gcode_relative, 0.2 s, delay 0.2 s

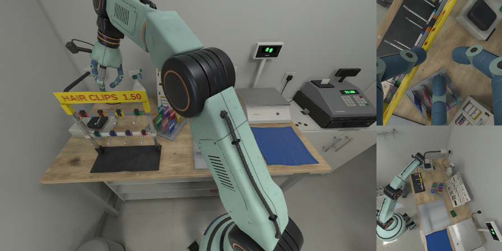R 609 185 421, 20 40 -89, 90 -43 1, 33, tips 0 -25 146, 21 12 147, -21 12 146. Base. Camera 40 168 678, 60 -37 -71, -52 -85 0

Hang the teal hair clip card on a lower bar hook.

G91 G1 X13.6 Y-30.6 Z-12.5 A-1.0 B-3.0 C4.2 S33.5
